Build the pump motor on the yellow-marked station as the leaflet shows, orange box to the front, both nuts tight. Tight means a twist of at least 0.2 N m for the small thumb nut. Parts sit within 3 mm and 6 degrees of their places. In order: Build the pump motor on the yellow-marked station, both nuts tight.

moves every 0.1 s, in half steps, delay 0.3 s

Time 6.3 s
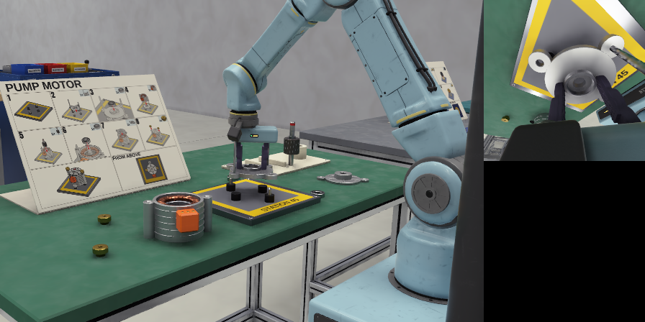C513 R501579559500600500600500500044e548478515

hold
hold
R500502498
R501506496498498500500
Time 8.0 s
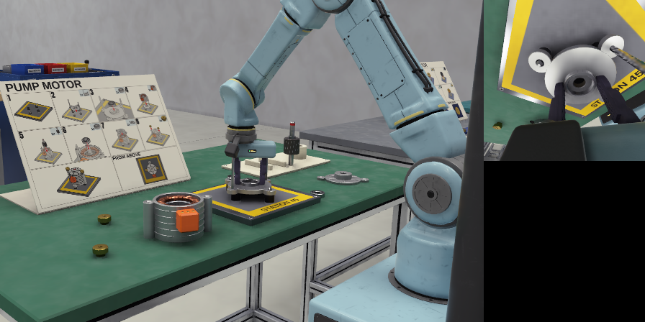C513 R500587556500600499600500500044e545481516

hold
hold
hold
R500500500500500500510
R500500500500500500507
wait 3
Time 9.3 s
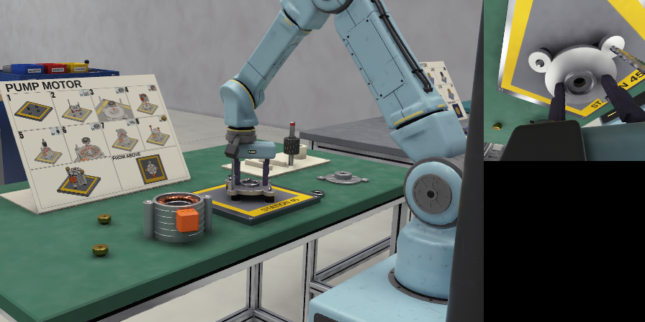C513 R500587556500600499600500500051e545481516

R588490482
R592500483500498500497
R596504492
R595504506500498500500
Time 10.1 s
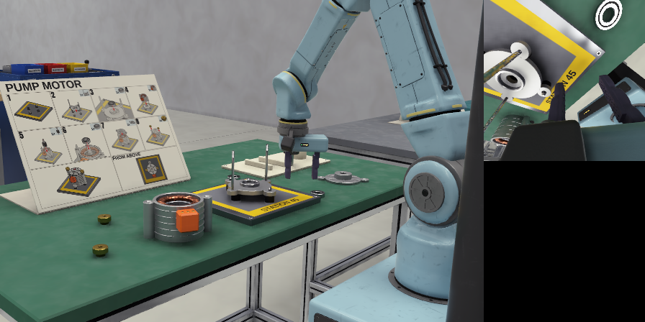C513 R530582554500600500600500502048e562471509

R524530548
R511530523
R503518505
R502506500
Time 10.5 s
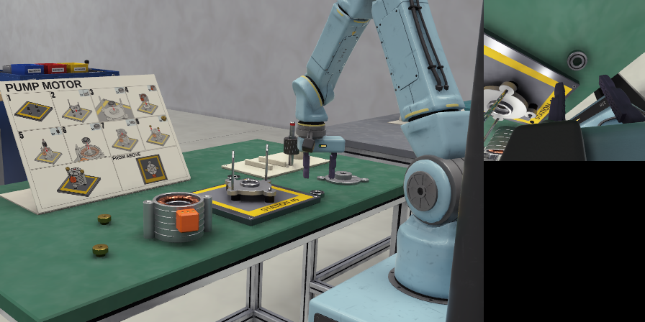C513 R541586568500600500600500504048e566474518

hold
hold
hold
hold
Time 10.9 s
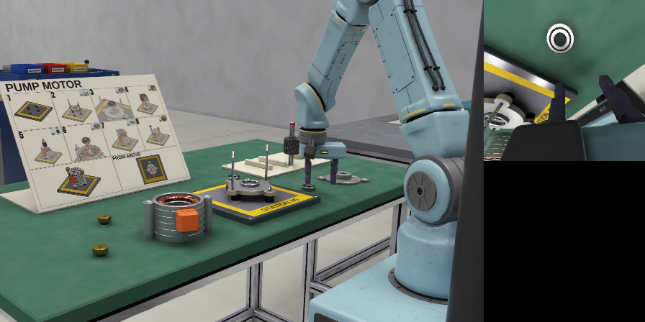C513 R542589569500600500600500504048e565476522

R496490518
R489480541
R483486570
R477498587
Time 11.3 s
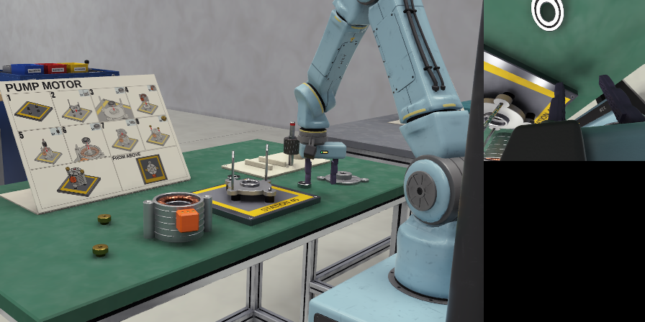C513 R542589570500600500600500504048e565476522

R482512574
R488518546
R494514519
hold
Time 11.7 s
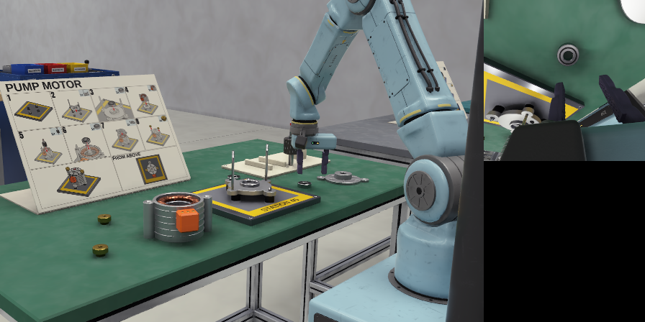C513 R538587585500600500600500504048e563480528

R500500500
hold
R500502500500500500497
R499514504
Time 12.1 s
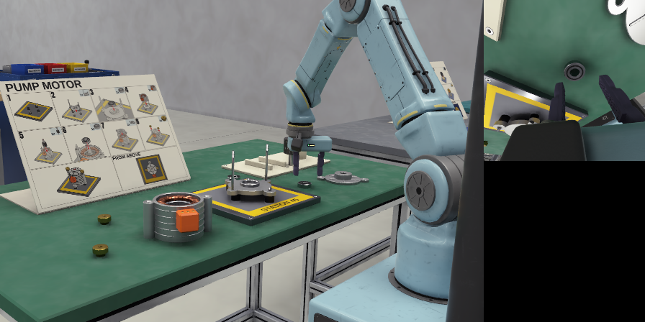C513 R537590589500600500600500504048e561484533

R498528508500500500495
R499530506
R502524502
R502514500
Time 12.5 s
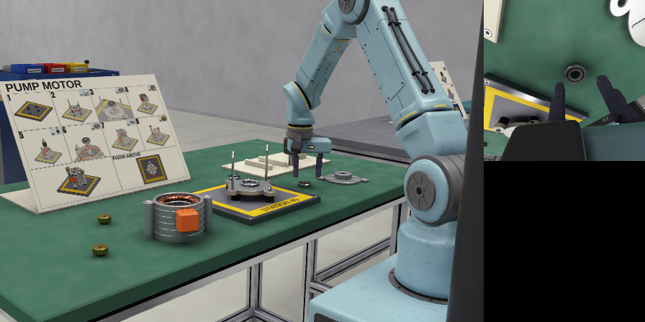C513 R536592590500600500600500504043e561485534

R504504501
R502500500
R500500500498500500497
R500500500498500500460
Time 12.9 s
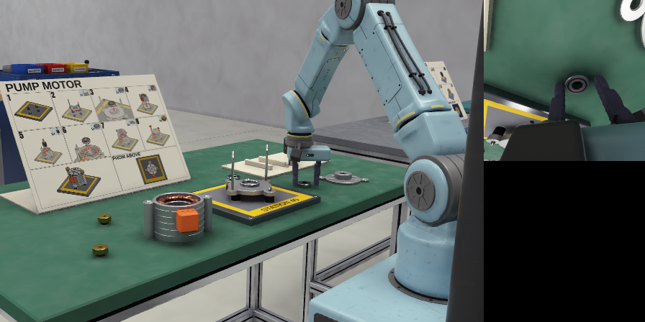C513 R537596591500600500600500504042e560488537

R500500500500500500460
R500500500502500500466
hold
hold
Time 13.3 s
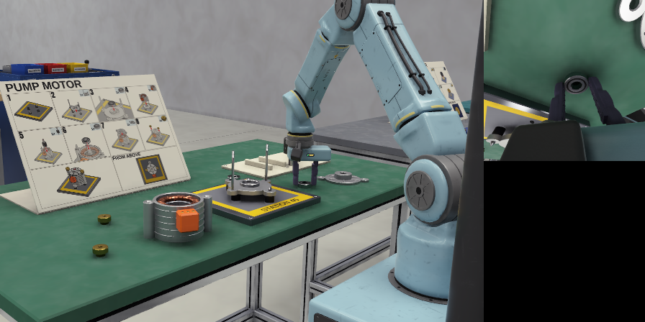C513 R537596591500600499600500504034e560488537

hold
R500478498
R497454493
R492434472
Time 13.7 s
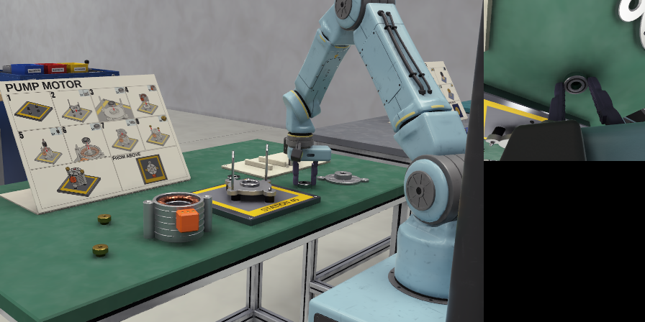C513 R537596591500600500600500504033e560488537

R487430446
R481446420
R474472406
R460486403
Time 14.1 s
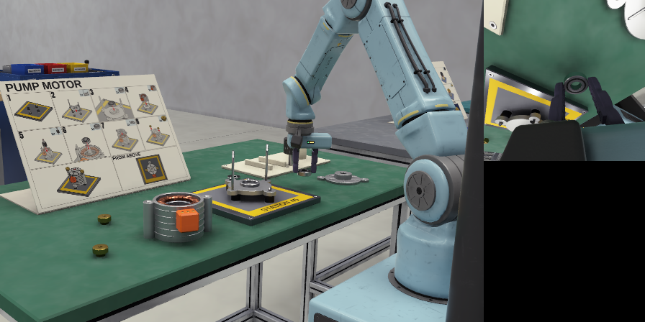C513 R536585586500600500600500504033e562483531

R448488411
R428488429
R409490449
R400496472e461514502
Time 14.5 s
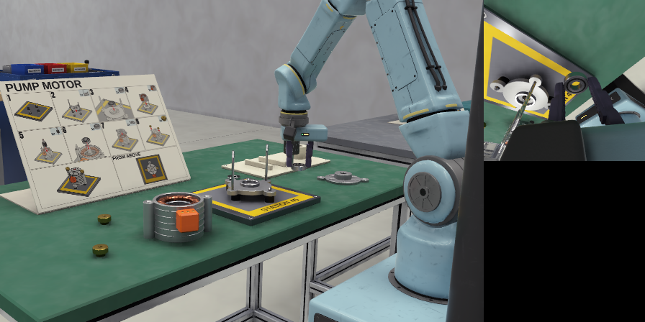C513 R529579566500600500600500504033e562474516

R403506485
R428520492
R462530496
R488522499
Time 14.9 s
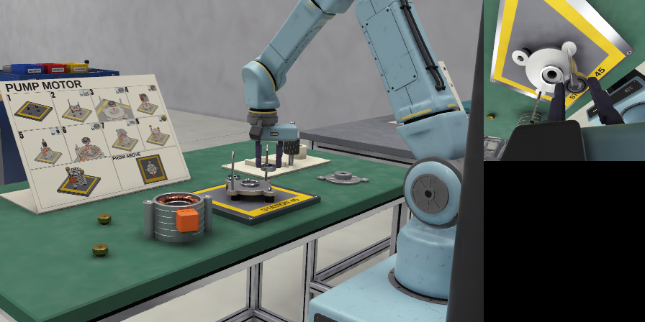C513 R509577556501600500600499504033e555474511

hold
hold
hold
R500500500
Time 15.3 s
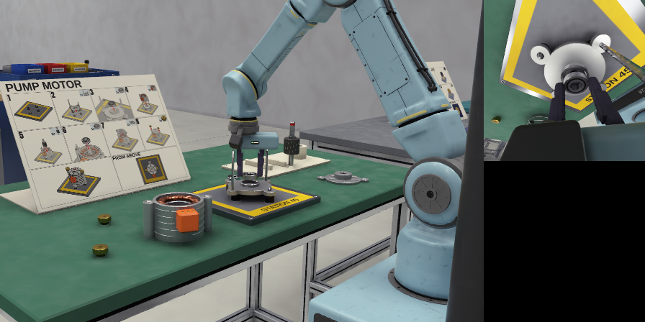C513 R501582555501600500600499504033e548478514

R500504500
R500510500
R500512500500500502500
R500510500
R500510500
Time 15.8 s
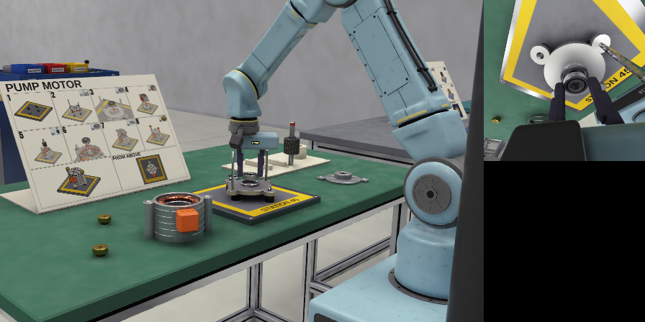C513 R502582555500600500600500504033e548478514

R500512500
R500510500
hold
hold
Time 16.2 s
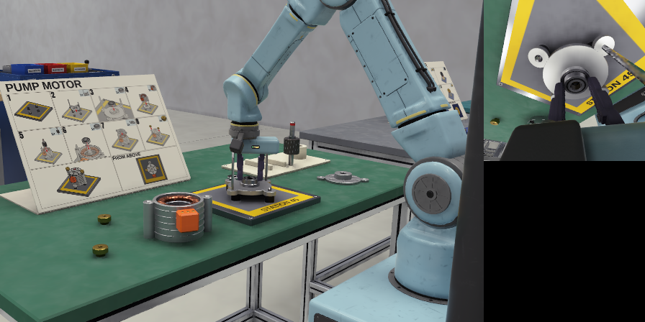C513 R501585555500600500600500504033e547479515

R500500500500500500500
hold
hold
hold
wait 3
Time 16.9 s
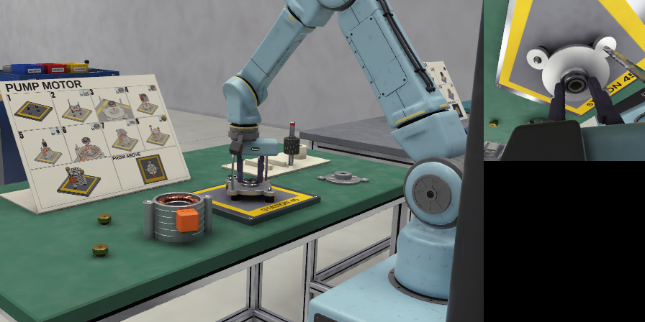C513 R502586555500600500600500504033e547479515

hold
R500500500500500500510
R500500500500500500508
hold
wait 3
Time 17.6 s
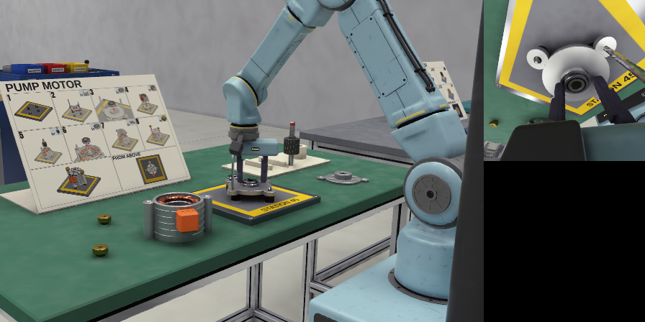C513 R501586555500600500600500504041e547479515

R498480500
R496456499
R496426499
R497406497500502500500
R491402484500510500500
R483414466500520500505
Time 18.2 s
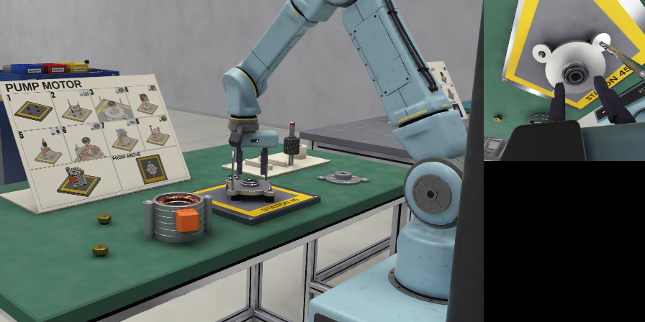C513 R501579555500600500600500504041e548478514

R470452442500536500500
R460492422498550502508
R452518412498554502500
R453526408500556500504
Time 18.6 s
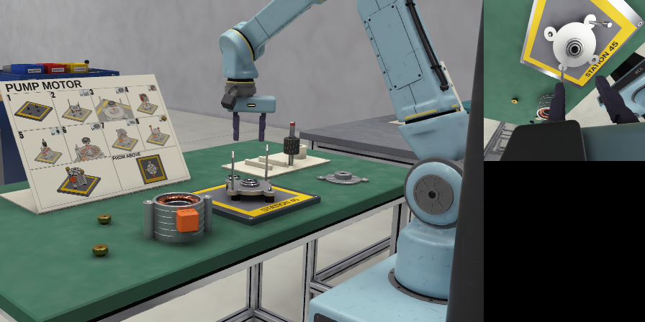C513 R498559550500600500600500492046e554472505

R451530405500558500500
R451530405500560500504
R453528408498560500500
R455528408498556502504
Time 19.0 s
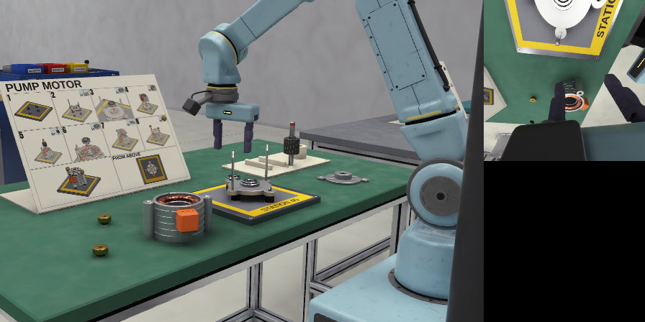C513 R488563530500600500588500452055e551471496

R454530410500556502500
R458530419500550500500
R470530442500536500500
R483528468500522502500
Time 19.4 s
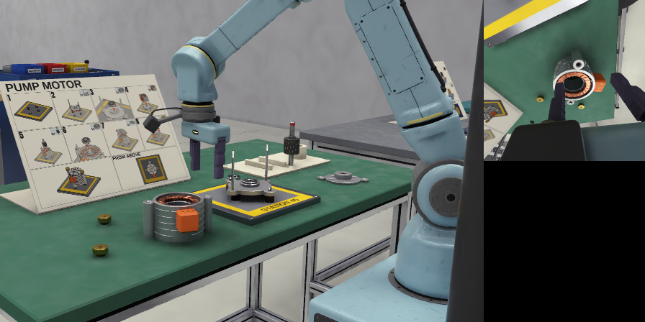C513 R478570510500600500559500419064e543473488

R493518486
R497506495500502500500
hold
hold
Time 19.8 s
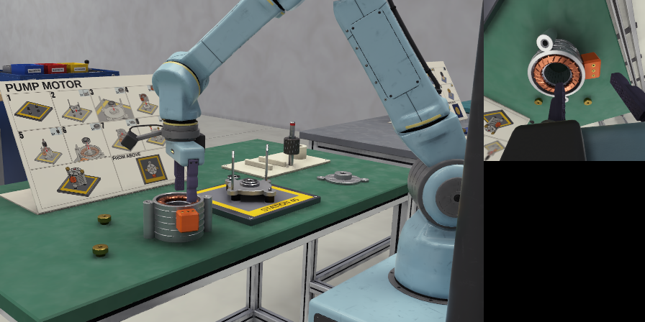C513 R472576499500600500537500407064e536476482

R505518497498500500500
R507538495496500501497
R505550497
R502552498
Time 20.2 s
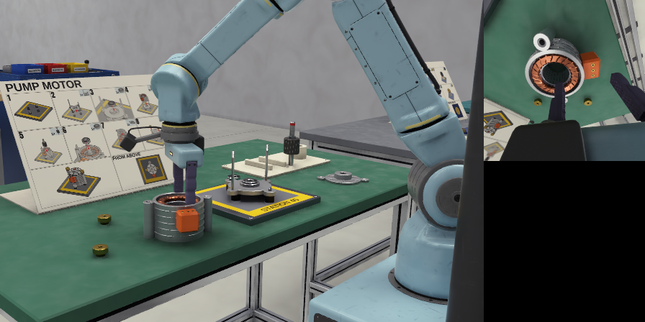C513 R472576498500600500537500407064e535476482

R500546498
R500536498500500500497
R501520496
hold
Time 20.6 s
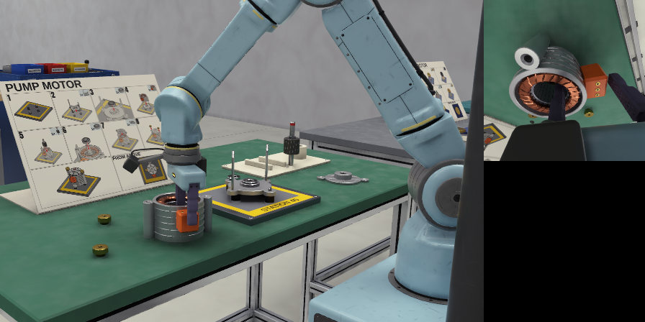C513 R473587498500600499537499407061e531479483

hold
R500500500500500500460
R500500500500500500460
R500500500500500500460
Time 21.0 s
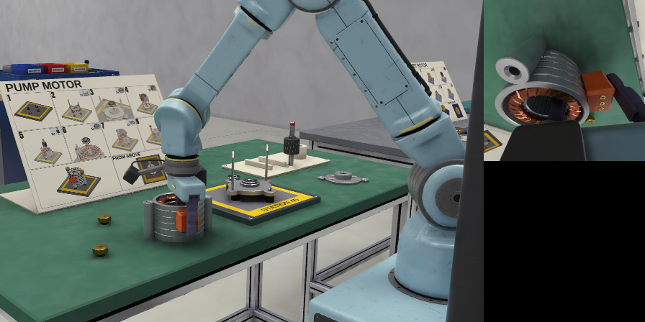C513 R473591497500600499537499407058e528481483

R500500500500500500490
R500500500500500500490
R500500500500500500490
hold
